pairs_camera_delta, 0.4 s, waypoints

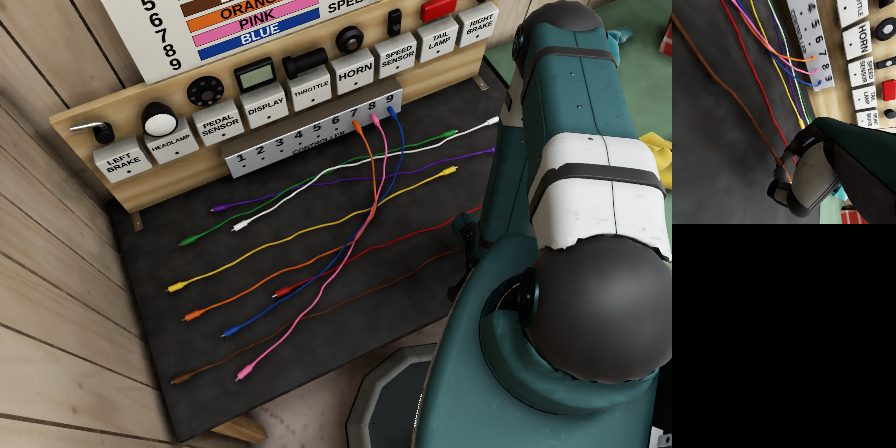R 289 36 1043, 46 23 86, -38 -82 43, 2, tips 19 33 107, 19 55 108, 7 45 62. Base. Camera 990, -4 -44 -90

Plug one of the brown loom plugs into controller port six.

position x=-62 y=-65 z=-27 rotation rx=-8.8 ry=-1.7 rz=-24.0 grip=-1 thumb thumb_x=-1 thumb_y=+8 thumb_z=-5 index index_x=+2 index_y=-11 index_z=-6 middle middle_x=+0 middle_y=+0 middle_z=+1 | base forward=+0 left=+0 turn_left=+0.0
